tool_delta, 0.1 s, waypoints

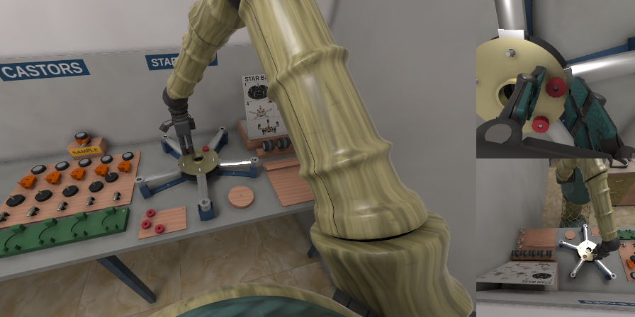R -221 520 659, 1 100 0, -30 0 96, 40. Base. Head -24 42. Camera 624, 0 66 75, 100 0 0

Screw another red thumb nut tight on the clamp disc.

R500501501501500471500 B500500500 E501500
